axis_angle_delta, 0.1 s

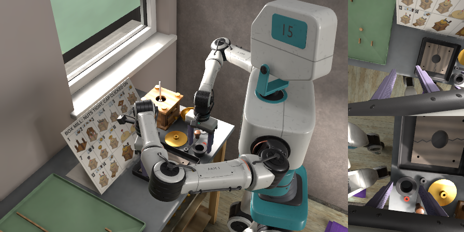R 309 -151 48, 0 0 -100, 94 -33 0, 80. L 450 139 197, 0 0 -100, 5 -100 0, 61. Base. Camera 140 1009 1215, 18 -74 -65, -97 -24 0

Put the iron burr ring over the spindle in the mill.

right position: 0.0 -0.1 -0.5; rotation: 0.31 -0.84 -0.46 0.1
left position: 0.0 0.0 0.0
base: 0.0 0.0 0.0
